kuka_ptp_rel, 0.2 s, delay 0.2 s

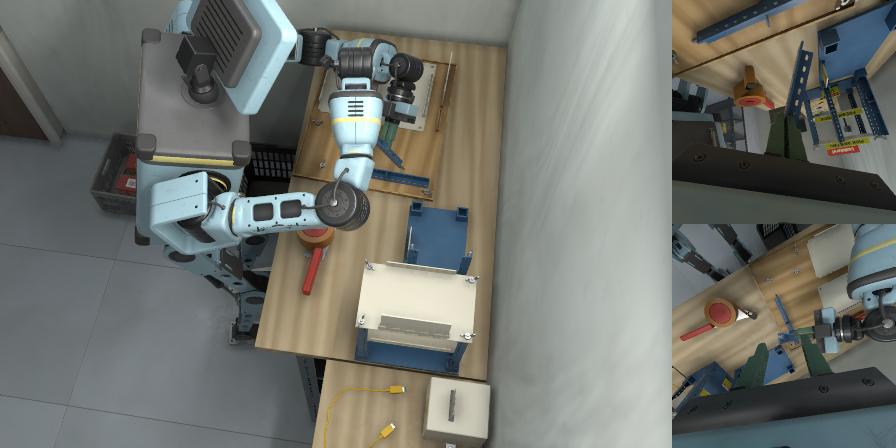R joints 122 16 -73 95 -72 100 -67, 404 4 378, 4 17 -98, 48 86 17, 46. L joints 73 20 -46 81 -78 89 91, 482 18 184, -32 -73 -60, 71 -60 36, 3. Torso joints 485. Base. Camera 298 -1035 1778, 2 46 -89, 100 -8 -2

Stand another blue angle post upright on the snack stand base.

L: PTP_REL {A1 -0.46, A2 0.00, A3 0.41, A4 0.04, A5 0.75, A6 -0.53, A7 1.14}
L: GRIP(0.0)
